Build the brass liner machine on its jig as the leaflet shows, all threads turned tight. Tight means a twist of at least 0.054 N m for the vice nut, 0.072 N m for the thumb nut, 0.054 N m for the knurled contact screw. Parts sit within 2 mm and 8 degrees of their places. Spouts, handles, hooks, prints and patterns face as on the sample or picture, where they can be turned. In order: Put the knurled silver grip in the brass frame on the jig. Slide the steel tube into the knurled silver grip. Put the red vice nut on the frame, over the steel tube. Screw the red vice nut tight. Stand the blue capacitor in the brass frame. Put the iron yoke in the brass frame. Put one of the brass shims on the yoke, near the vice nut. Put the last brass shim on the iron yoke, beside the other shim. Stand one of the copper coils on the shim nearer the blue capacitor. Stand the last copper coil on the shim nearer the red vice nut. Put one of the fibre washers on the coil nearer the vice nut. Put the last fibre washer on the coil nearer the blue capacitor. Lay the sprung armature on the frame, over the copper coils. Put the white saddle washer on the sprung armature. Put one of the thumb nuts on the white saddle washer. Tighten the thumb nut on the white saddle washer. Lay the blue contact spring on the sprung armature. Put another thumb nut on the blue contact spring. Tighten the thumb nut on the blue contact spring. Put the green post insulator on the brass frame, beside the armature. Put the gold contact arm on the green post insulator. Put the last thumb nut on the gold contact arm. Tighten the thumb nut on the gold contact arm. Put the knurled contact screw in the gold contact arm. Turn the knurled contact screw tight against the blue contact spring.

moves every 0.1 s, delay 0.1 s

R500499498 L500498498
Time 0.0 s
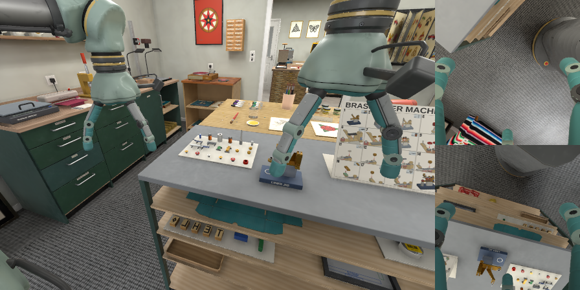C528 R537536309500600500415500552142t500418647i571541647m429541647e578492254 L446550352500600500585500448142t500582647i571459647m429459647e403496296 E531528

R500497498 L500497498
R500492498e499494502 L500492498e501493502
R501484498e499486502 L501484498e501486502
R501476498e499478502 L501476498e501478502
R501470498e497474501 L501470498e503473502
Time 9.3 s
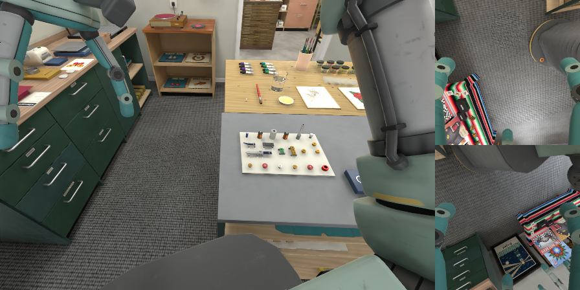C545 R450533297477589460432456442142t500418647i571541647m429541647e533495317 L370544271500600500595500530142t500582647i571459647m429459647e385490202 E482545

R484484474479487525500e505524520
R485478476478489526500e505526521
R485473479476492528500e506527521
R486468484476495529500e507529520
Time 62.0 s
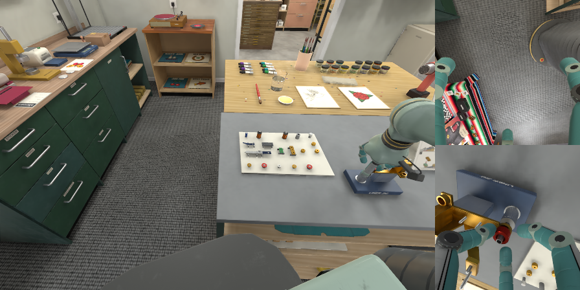C545 R622620341522596520407515532033t500473647i520511646m479510647e639564266 L370544271500600500595500530142t500582647i571459647m429459647e384490202 E482545

R492498491t500504499
R491499492t500505499
R489499496t500506498
R491499497e499503503
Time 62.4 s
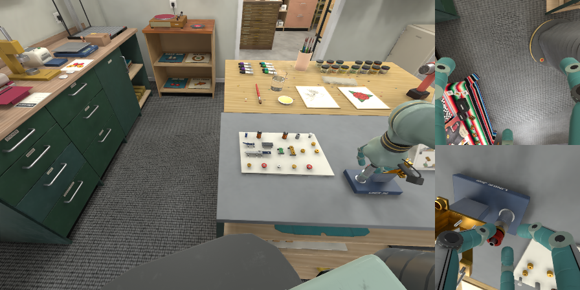C545 R619620340522596520407515532032t500475647i520511646m480511647e639564266 L370544271500600500595500530142t500582647i571459647m429459647e383490202 E482545

R502498490t500505498
R515498482
R517499484
R510499494t500498501
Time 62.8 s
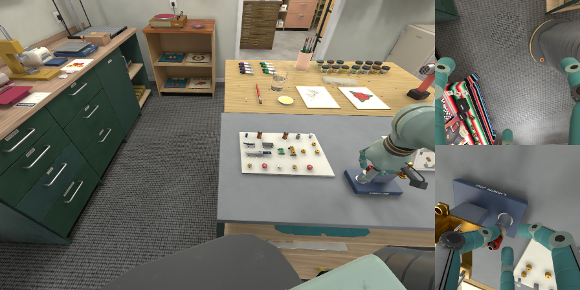C545 R621620336522596520407515532029t500480645i520511646m480511647e639566263 L370544271500600500595500530142t500582647i571459647m429459647e384490202 E482545

R504499505t500497501
R503499509m499498500
R505499508
R507499506m497497500
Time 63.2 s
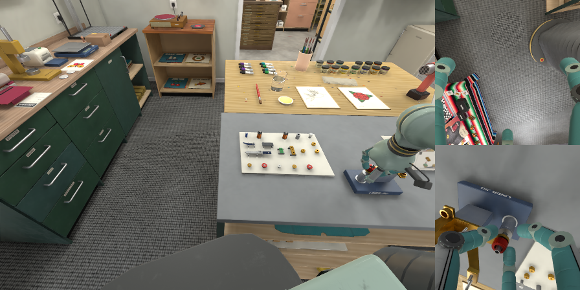C545 R623620337522596520406515532030t500477646i520511646m482514646e640566262 L370544271500600500595500530142t500582647i571459647m429459647e384490202 E482545

R509499504m497496500
R510498503
R505497504m499495500
R499495507m501495499
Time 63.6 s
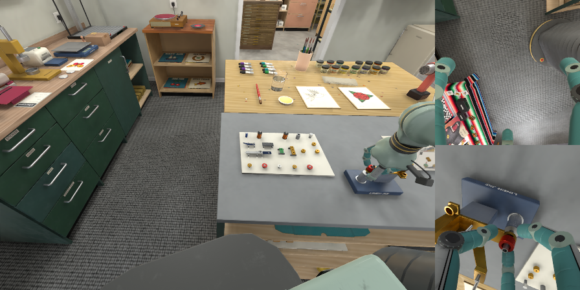C545 R625620339522596520406515532033t500477646i520511646m477514647e639566262 L370544271500600500595500530142t500582647i571459647m429459647e384490202 E482545

R495496506m502496499
Rm502499499
R498498500m502501500
Rm501502500
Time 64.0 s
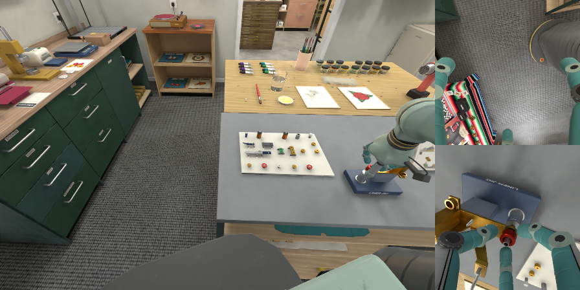C545 R624619341522596519407515532031t500477646i520511646m479510646e639565265 L370544271500600500595500530142t500582647i571459647m429459647e384490202 E482545

hold
R499499499
R495500502
R491502505500499500500
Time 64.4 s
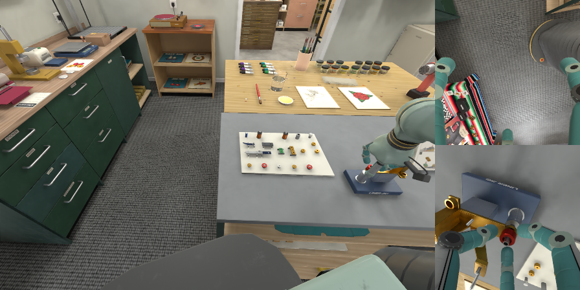C545 R624619341522596520406515532031t500477646i520511646m480511646e639565265 L370544271500600500595500530142t500582647i571459647m429459647e384490202 E482545

R491501502
R493500496
R494499492
R494499491t500504499e500506496
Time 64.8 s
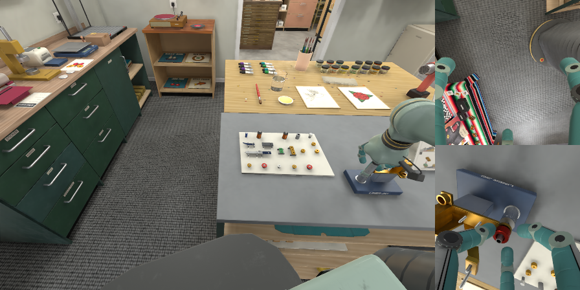C545 R621620341522596520406515531033t500473647i520511646m480511646e639564266 L370544271500600500595500530142t500582647i571459647m429459647e383490202 E482545

R492498492e500505498
R490498493t500505499e500504499
R489498496t500505499e500497503
R491498497e500496503
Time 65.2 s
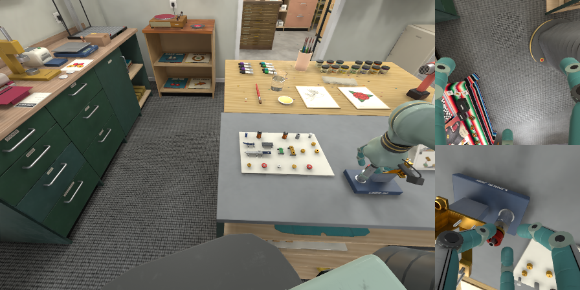C545 R619620339522596520406515531032t500475647i520511646m480511646e639565266 L370544271500600500595500530142t500582647i571459647m429459647e383490202 E482545

R501499490t500505498e502502490
R512499482e503510476
R514500484t500502499
R509498495t500498501
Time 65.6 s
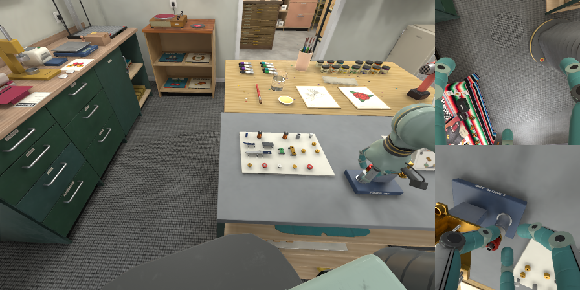C545 R621620335522596520406515531029t500480645i520511646m480511646e640567260 L370544271500600500595500530142t500582647i571459647m429459647e384490202 E482545

R504499505t500497501
R503499509
R505499508
R507499506
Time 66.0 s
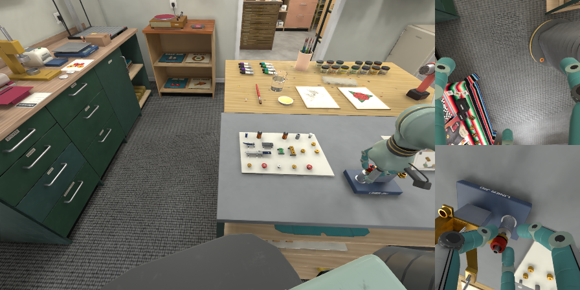C545 R622620337522596520406515531031t500477646i520511646m480513646e639567262 L370544271500600500595500530142t500582647i571459647m429459647e384490202 E482545

R509498503
R508498503501500500500m499498501
R500498508m499497500
R492498513m500495500
